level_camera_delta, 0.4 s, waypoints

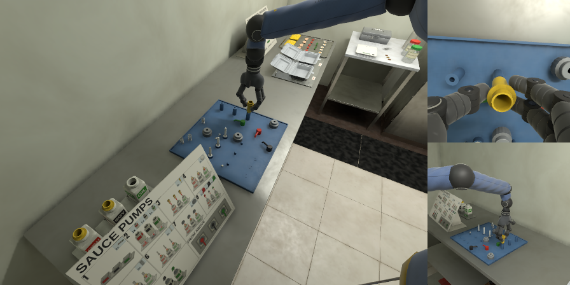R 183 625 828, 4 100 -3, 86 -5 -51, 23, tips 0 -23 177, 15 23 178, -15 23 178. Base. Camera 729, 0 74 67, 100 -1 0

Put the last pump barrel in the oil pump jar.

R500500500500500500477t500504500i500496500m500496500 B500500500
